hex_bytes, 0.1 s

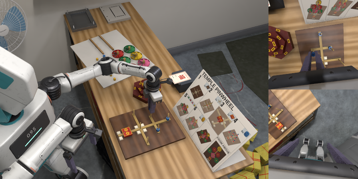R -206 924 511, 0 100 0, -44 0 -90, 128. L 87 1068 863, 0 100 0, 37 0 -93, 16. Base. Camera 1160, 0 73 69, 100 0 0

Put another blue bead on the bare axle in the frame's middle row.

8008008008008008000008007FE830800800800FFF800800800
